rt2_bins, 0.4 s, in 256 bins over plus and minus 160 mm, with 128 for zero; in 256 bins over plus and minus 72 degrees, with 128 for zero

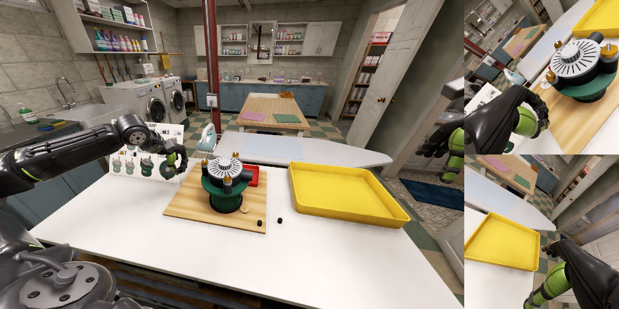R 577 -238 1210, -1 0 -100, 100 -4 -1, 96, tips 15 -12 123, 21 106 124, 4 106 125, -13 107 122, -28 104 102. L 408 425 1062, -1 1 -100, -100 -1 1, 8, tips 15 -35 124, 23 -56 125, 6 -59 125, -10 -43 56, -22 -42 51. Base. Camera 100 43 1423, 74 39 -55, 47 -88 0

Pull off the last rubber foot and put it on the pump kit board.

0 129 128 128 128 128 128 0 128 128 128 128 128 128 128 128 128 128 128 128 128 128 128 107 146 58 128 128 133 255 128 128 128 128 128 128 128 128 128 128 128 128 128 128 128 128 128 128
